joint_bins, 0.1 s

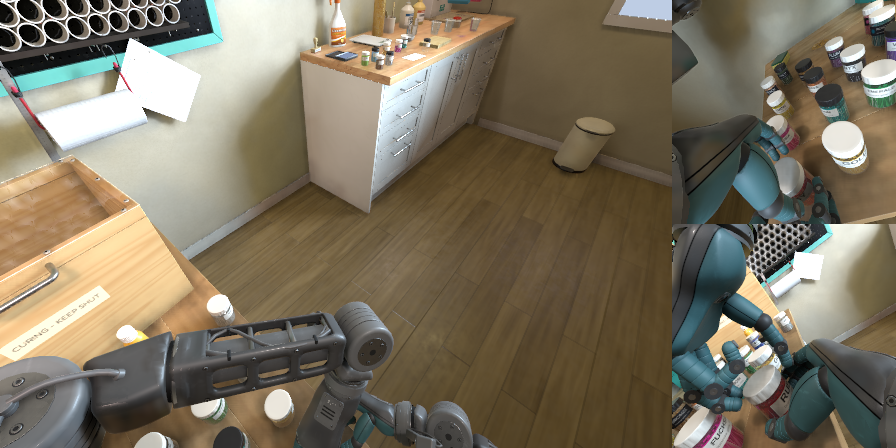R joints -22 27 -17 123 74 -41 14, 337 -27 30, -20 90 -38, 98 21 -1, 46, tips 15 13 124, 24 76 125, 7 73 126, -10 40 66. L joints 86 3 -104 92 111 -103 -136, 335 -21 74, 0 0 -100, 71 -71 0, 62, tips 15 -9 124, 24 -85 125, 6 -85 125, -10 -40 66. Torso joints 427. Base. Camera 238 -22 677, 67 -19 -71, -28 -96 0

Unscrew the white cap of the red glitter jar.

128 128 128 128 128 128 128 73 129 140 125 127 122 127 128 122 125 128 128 126 128 128 128 128 128 128 128 165 128 128 128 128 128 128 128 128 128 128 128 128 128 128 128 128
